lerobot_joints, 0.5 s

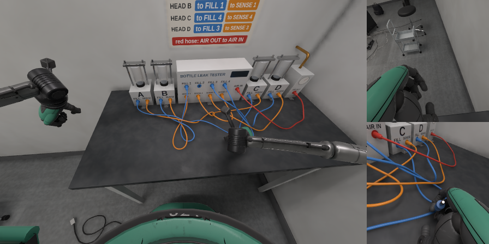R joints 63 57 -94 126 19 -97 155, 421 -224 861, 39 13 -91, 32 -95 0, 16, tips 17 27 107, 17 71 108, 6 45 77, -10 41 64, -21 39 59. L joints 91 81 -97 113 52 -93 153, 451 458 968, 40 0 -91, 33 -93 14, 13, tips 17 -27 106, 17 -67 108, 6 -43 74, -10 -41 66, -21 -39 60. Torso joints 301. Base. Head 0 47. Camera 109 0 1350, 63 0 -78, 0 -100 0
{"right_j1.pos": 62.7, "right_j2.pos": 57.0, "right_j3.pos": -94.1, "right_j4.pos": 126.1, "right_j5.pos": 19.3, "right_j6.pos": -97.3, "right_j7.pos": 155.2, "right_grip.pos": 16, "right_thumb_x.pos": 17.1, "right_thumb_y.pos": 27.1, "right_thumb_z.pos": 106.6, "right_index_x.pos": 16.8, "right_index_y.pos": 70.9, "right_index_z.pos": 107.8, "right_middle_x.pos": 5.7, "right_middle_y.pos": 44.7, "right_middle_z.pos": 77.0, "right_ring_x.pos": -10.0, "right_ring_y.pos": 41.4, "right_ring_z.pos": 64.1, "right_little_x.pos": -21.4, "right_little_y.pos": 39.0, "right_little_z.pos": 58.7, "left_j1.pos": 90.5, "left_j2.pos": 80.6, "left_j3.pos": -97.4, "left_j4.pos": 113.0, "left_j5.pos": 52.1, "left_j6.pos": -93.5, "left_j7.pos": 153.1, "left_grip.pos": 14, "left_thumb_x.pos": 17.4, "left_thumb_y.pos": -27.0, "left_thumb_z.pos": 105.9, "left_index_x.pos": 17.4, "left_index_y.pos": -66.9, "left_index_z.pos": 107.7, "left_middle_x.pos": 6.5, "left_middle_y.pos": -43.2, "left_middle_z.pos": 74.0, "left_ring_x.pos": -9.7, "left_ring_y.pos": -40.7, "left_ring_z.pos": 66.3, "left_little_x.pos": -21.1, "left_little_y.pos": -39.4, "left_little_z.pos": 59.5, "t1.pos": 300.6, "forward.pos": 0.0, "left.pos": 0.0, "turn_left.pos": 0.0, "pan.pos": 0.1, "tilt.pos": 47.0}

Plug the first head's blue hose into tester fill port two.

{"right_j1.pos": 61.3, "right_j2.pos": 66.7, "right_j3.pos": -94.4, "right_j4.pos": 132.0, "right_j5.pos": 17.2, "right_j6.pos": -93.6, "right_j7.pos": 154.3, "right_grip.pos": 15, "right_thumb_x.pos": 17.0, "right_thumb_y.pos": 27.0, "right_thumb_z.pos": 106.6, "right_index_x.pos": 16.7, "right_index_y.pos": 68.4, "right_index_z.pos": 107.8, "right_middle_x.pos": 6.7, "right_middle_y.pos": 43.3, "right_middle_z.pos": 74.6, "right_ring_x.pos": -10.0, "right_ring_y.pos": 40.4, "right_ring_z.pos": 65.1, "right_little_x.pos": -21.4, "right_little_y.pos": 39.2, "right_little_z.pos": 58.6, "left_j1.pos": 90.5, "left_j2.pos": 80.6, "left_j3.pos": -97.4, "left_j4.pos": 113.0, "left_j5.pos": 52.2, "left_j6.pos": -93.5, "left_j7.pos": 153.1, "left_grip.pos": 14, "left_thumb_x.pos": 16.9, "left_thumb_y.pos": -27.1, "left_thumb_z.pos": 105.7, "left_index_x.pos": 17.4, "left_index_y.pos": -67.4, "left_index_z.pos": 107.9, "left_middle_x.pos": 6.5, "left_middle_y.pos": -43.4, "left_middle_z.pos": 73.6, "left_ring_x.pos": -9.7, "left_ring_y.pos": -40.7, "left_ring_z.pos": 66.3, "left_little_x.pos": -20.8, "left_little_y.pos": -39.5, "left_little_z.pos": 59.1, "t1.pos": 300.6, "forward.pos": 0.0, "left.pos": 0.1, "turn_left.pos": 0.0, "pan.pos": 0.1, "tilt.pos": 47.0}
